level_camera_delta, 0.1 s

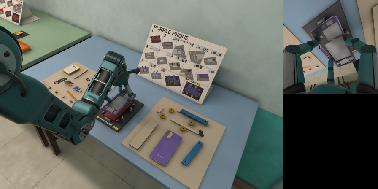R -70 633 662, 0 100 -1, -8 -1 -100, 81, tips 0 -47 152, 45 26 153, -41 24 152. Base. Camera 719, 4 68 73, 100 -6 0

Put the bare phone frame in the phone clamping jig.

R496511503501500500485t500502500i490494499m505497499
